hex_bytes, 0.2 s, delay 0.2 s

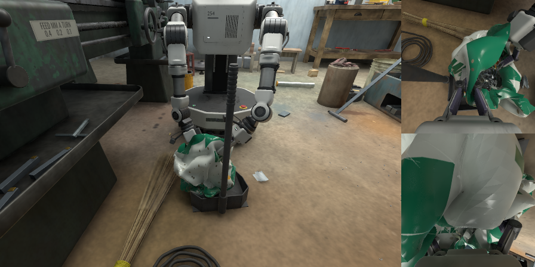R 5 557 720, 43 81 -40, 8 41 91, 96. L 84 468 644, -67 74 -8, -11 0 99, 1. Camera 733, 0 52 86, 100 0 0

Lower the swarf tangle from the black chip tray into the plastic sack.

800800800800800800000800800800800800800FEE
